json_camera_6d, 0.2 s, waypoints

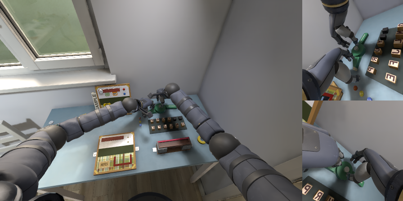R 60 13 814, 0 68 73, -25 -71 66, 43, tips 15 18 124, 24 76 125, 6 76 125, -10 40 66, -22 39 59. L -16 70 788, 8 59 80, -55 70 -46, 59, tips 15 -10 124, 24 -83 125, 6 -84 125, -10 -40 66, -21 -39 59. Camera 668, 0 -68 -73
{"right": {"position": [0.060, 0.013, 0.814], "rotation": [-0.969, 0.184, -0.167, -0.249, -0.711, 0.658], "gripper": 0.043, "thumb": [0.015, 0.018, 0.124], "index": [0.024, 0.076, 0.125], "middle": [0.006, 0.076, 0.125], "ring": [-0.010, 0.040, 0.066], "little": [-0.022, 0.039, 0.059]}, "left": {"position": [-0.016, 0.070, 0.788], "rotation": [0.831, 0.408, -0.378, -0.550, 0.698, -0.458], "gripper": 0.059, "thumb": [0.015, -0.010, 0.124], "index": [0.024, -0.083, 0.125], "middle": [0.006, -0.084, 0.125], "ring": [-0.010, -0.040, 0.066], "little": [-0.021, -0.039, 0.059]}}

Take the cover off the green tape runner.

{"right": {"position": [0.059, 0.026, 0.827], "rotation": [-0.969, 0.184, -0.167, -0.249, -0.711, 0.658], "gripper": 0.043, "thumb": [0.015, 0.019, 0.124], "index": [0.024, 0.076, 0.125], "middle": [0.006, 0.076, 0.125], "ring": [-0.010, 0.040, 0.066], "little": [-0.021, 0.039, 0.060]}, "left": {"position": [-0.018, 0.081, 0.800], "rotation": [0.835, 0.402, -0.375, -0.544, 0.700, -0.462], "gripper": 0.059, "thumb": [0.015, -0.010, 0.124], "index": [0.024, -0.084, 0.125], "middle": [0.006, -0.084, 0.125], "ring": [-0.010, -0.040, 0.067], "little": [-0.021, -0.039, 0.060]}}
